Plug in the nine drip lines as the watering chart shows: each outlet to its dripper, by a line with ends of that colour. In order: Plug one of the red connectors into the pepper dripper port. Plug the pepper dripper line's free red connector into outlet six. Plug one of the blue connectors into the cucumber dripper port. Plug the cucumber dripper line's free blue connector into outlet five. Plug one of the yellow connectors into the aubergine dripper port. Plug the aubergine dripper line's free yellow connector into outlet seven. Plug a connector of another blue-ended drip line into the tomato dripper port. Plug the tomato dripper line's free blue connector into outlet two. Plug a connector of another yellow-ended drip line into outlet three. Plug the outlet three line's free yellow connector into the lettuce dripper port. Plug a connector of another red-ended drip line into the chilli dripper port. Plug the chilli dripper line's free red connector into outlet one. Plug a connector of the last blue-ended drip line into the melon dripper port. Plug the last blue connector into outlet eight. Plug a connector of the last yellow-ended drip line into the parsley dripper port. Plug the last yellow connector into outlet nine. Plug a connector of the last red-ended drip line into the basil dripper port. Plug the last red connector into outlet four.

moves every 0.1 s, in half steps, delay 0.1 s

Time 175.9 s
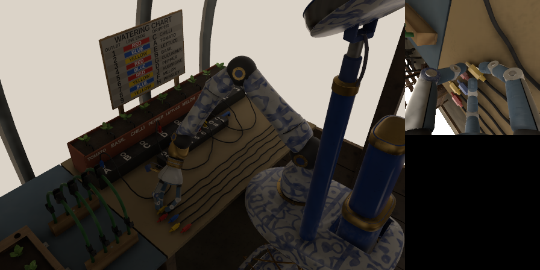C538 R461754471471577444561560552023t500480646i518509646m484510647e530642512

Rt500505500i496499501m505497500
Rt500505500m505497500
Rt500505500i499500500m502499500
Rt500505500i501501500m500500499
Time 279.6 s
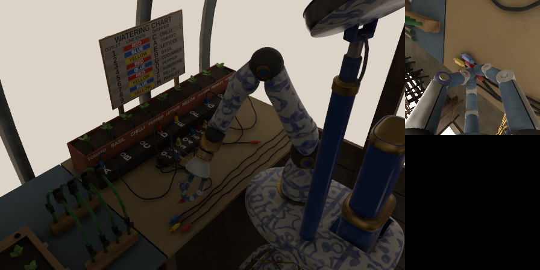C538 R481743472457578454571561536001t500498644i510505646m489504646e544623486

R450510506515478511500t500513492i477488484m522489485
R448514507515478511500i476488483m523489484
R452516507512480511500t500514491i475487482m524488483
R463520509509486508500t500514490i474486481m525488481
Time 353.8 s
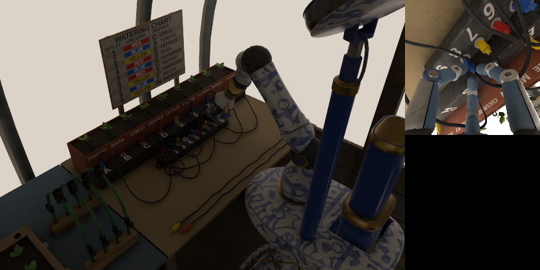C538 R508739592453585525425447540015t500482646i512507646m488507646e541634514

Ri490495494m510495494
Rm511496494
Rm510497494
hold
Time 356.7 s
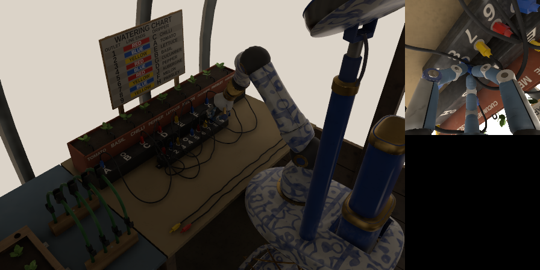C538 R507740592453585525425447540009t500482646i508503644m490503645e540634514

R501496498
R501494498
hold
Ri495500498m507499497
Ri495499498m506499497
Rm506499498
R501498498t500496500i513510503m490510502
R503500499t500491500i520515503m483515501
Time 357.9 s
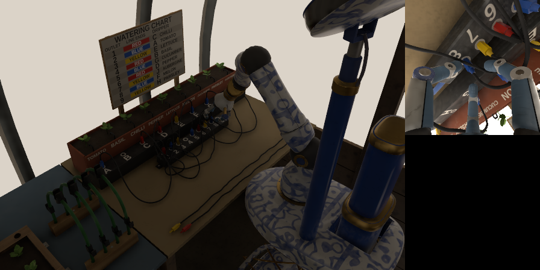C538 R508741591453585525425447540046t500471646i526516646m472518646e540634514

R523486488t500505499i497498499m503497499
R535478483501502498500t500510497i489492496m510494496
R549468479503502495500t500515494i481488492m516490493
R559458481507500492500t500495501i502501501m498501501
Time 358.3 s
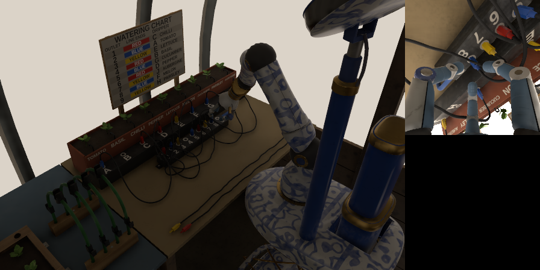C538 R514737588454585526425447540032t500477645i521512644m478513644e544631512

R566454485510490487500i508505504m493504504
R571454488513480482500
R576460492518470476500
R579474494524462474500
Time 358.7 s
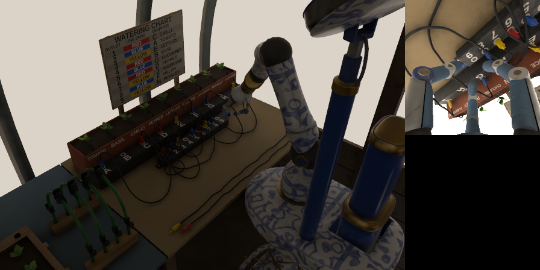C538 R529727585460587530416452527042t500471646i525514646m475515647e553623504

R581492495528456475500
R585510496532450472500
R587522496534448464500
R587526496535448458500
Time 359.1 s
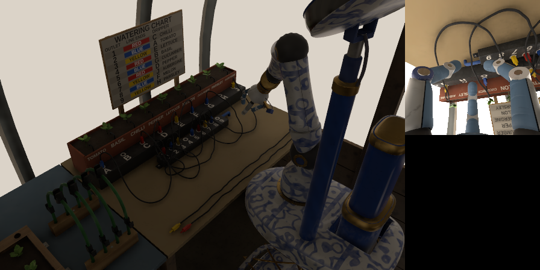C538 R548727584466587537406469486044t500470646i526515647m474515647e564618501

R586526494532450452500
R584526495527456444500
R567524495520466445500
R543516497511480460500
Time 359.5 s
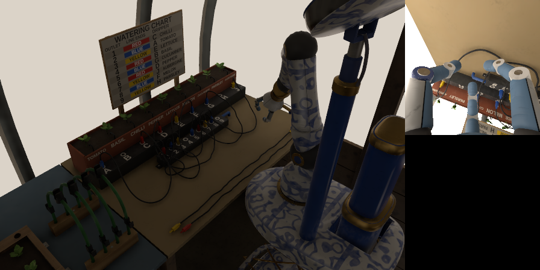C538 R567732583484586548414512450044t500470646i526515647m474515647e570617500

R526510499505490475500
R519508499502494480500
R519508499502494480500
R520512497500494479500e508502509
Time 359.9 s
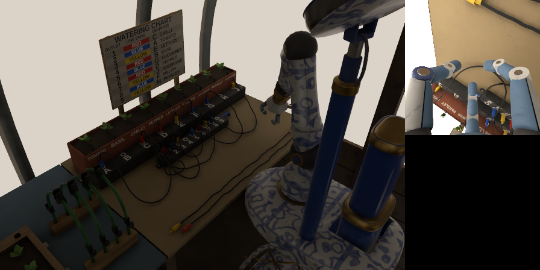C538 R573734583497586550423530444044t500470646i526515647m474515647e570617501

R520510497502494480500e535498511
R521506500504494481500e538498510
R529510502500494475500e510504515
R546526501493494455500e473516535
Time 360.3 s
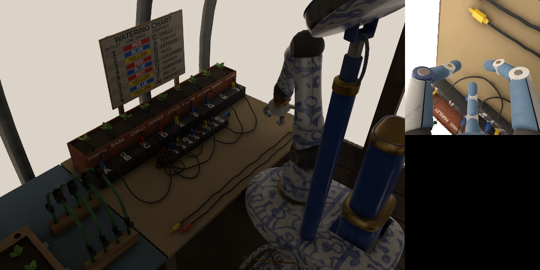C538 R579737583508585552432542441044t500470646i526515647m474515647e575617503

R560538500488496440500
R560540500484504443500
R547536499482510455500
R531528499486510469500
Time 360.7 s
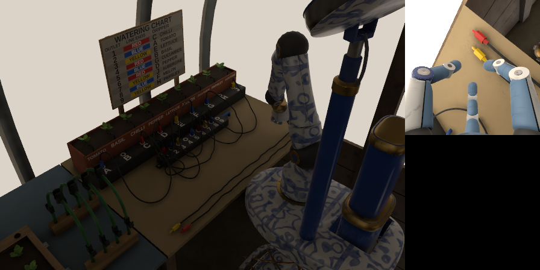C538 R592744583541580543452559435044t500470646i526515647m474515647e567622513

R519518499490508481500
hold
hold
R500498500500500500500
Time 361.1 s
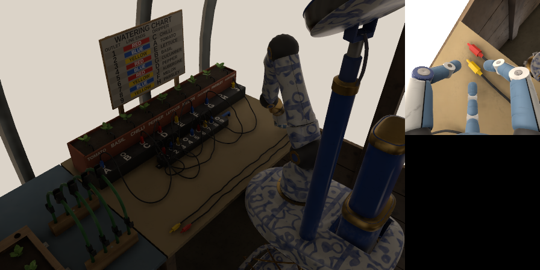C538 R596748582552577536457560433044t500470646i526515647m474515647e562628521

hold
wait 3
R499502502
hold
hold
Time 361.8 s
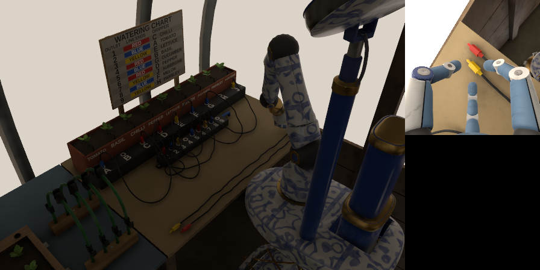C538 R596748582552577536457560433044t500470646i526515647m474515647e562628521

R500500500
hold
Rt500501500i498499500m502499500
R503506506t500505500i496497500m505497500
R509514512500504500500i496497500
R512524516500506500500t500504500i495497500m505497500
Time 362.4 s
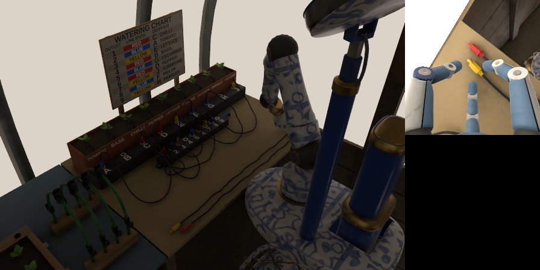C538 R596749584552577536456560433038t500473646i523513647m477514647e562628522

R510530515500504500500t500505500i495497500m505497500
R507526508i495498500m505497500
R502520504t500504500i495497500m505497500
Rt500505500i495497500m505497500
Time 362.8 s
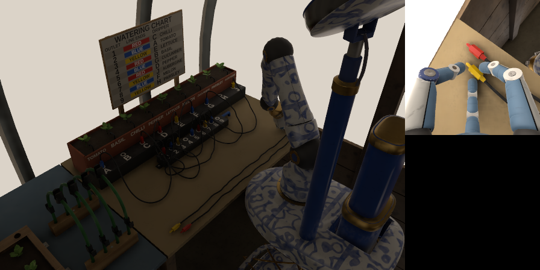C538 R598754586553577534454560434025t500478646i518510647m483509646e560633528

Ri495497500m504499501
R503502499t500505500i495497500m504500501
Rt500505500i499500499m500502500
Rt500505500m499503500
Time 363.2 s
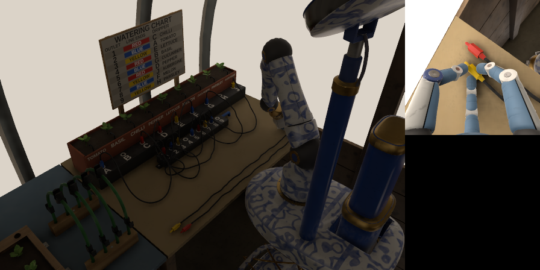C538 R598755586553578534454560435015t500484646i514507648m487505647e559634528

Rt500505500i500501499
Rt500505500
Rt500505500
Rt500502498i496498498m503501499
Rt500504497i492496496m507498497
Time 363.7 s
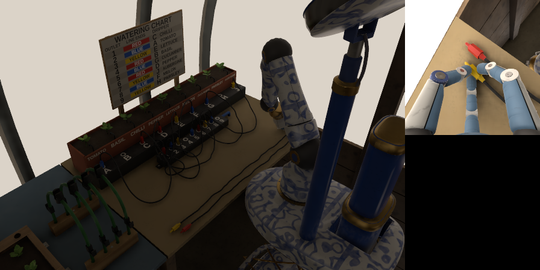C538 R598755586553577534454560435012t500490647i515508647m486506646e559634528

Rt500505497i491495496m508497497
Ri493497497
R500500500
R500494500m506500498
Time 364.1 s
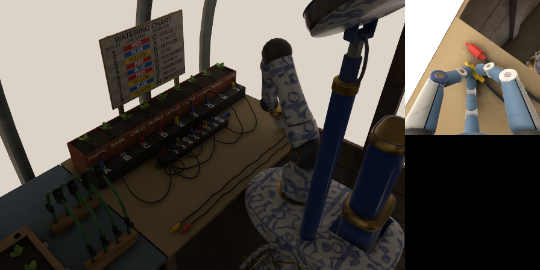C538 R598755586553577535454560435007t500491645i513506645m489504645e559634528

R499484502500502500500
R493468505504504505500i494498498m506499498
R484450512507508511500t500503499i493497497m507498497
R471434523511514520500t500503498i492496496m508497496
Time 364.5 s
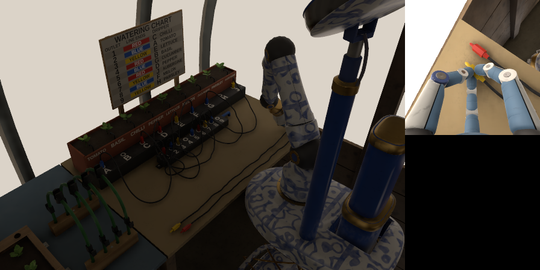C538 R597750587552578535451561437005t500494644i512506645m489504645e561632526

R459422532518520529500t500504498i491496495m509497495
R448416539525524537500t500504498i490496495m510496495
R440416544526526543500t500504498i489496494m511495494
R433426549527526545500t500505497i487496493m512495493
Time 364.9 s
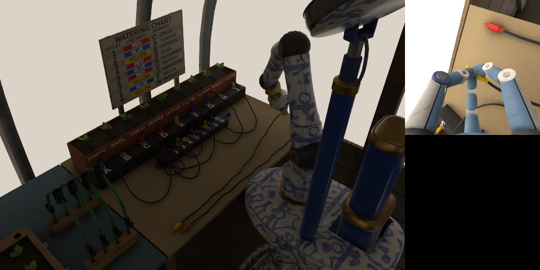C538 R586733595538583540429554456003t500496644i512504645m489504645e569623515

R428438554528526548500t500505497i486495493m513494492
R424454558526528552500t500506497i485494492m514494492
R416470563524528555500t500506496i485494491m515493491
R411480567519526557500t500507496i484494490m516492490
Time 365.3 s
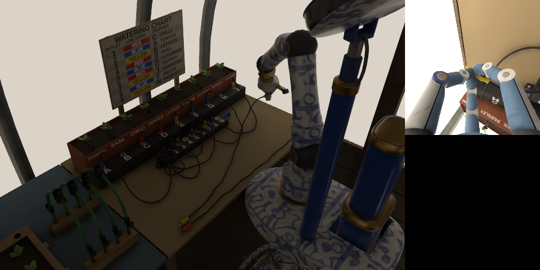C538 R569720607516584551406529483002t500496643i512504645m490504645e573620510

R410486569515526559500t500508495i483493489m517492489
R409488570509526560500i482493489
R408490570506526563500t500509495i481492488m519491488
R411494567500526564500t500509494m519491487
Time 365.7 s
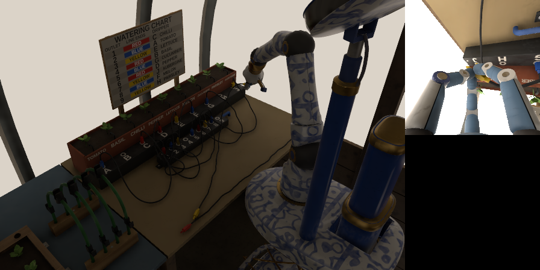C538 R548716623491581558401485505002t500496643i512503645m490505645e573624518

R415498565495526566500
R425514556491522564500
R436532544489520560500
R453552531487518555500
